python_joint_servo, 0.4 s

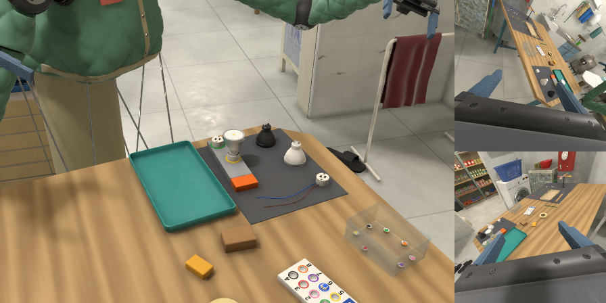R joints 1 33 57 142 -100 91 -5, 466 -535 297, 90 29 -33, 30 -95 0, 110. L joints 43 49 -20 101 -76 69 -13, 825 302 253, 34 -85 -40, -78 -49 38, 110. Torso joints 584. Camera 1190 -870 665, -51 65 -57, 79 62 1
right.servo_j([0.021, 0.579, 0.993, 2.486, -1.754, 1.595, -0.094])
right.gripper.move(0.110)
left.servo_j([0.752, 0.849, -0.357, 1.768, -1.327, 1.200, -0.226])
left.gripper.move(0.110)
torso.move(0.584)

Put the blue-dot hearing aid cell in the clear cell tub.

right.servo_j([0.021, 0.580, 0.992, 2.486, -1.754, 1.595, -0.094])
left.servo_j([0.834, 0.801, -0.476, 1.792, -1.476, 1.185, -0.099])
left.gripper.move(0.090)
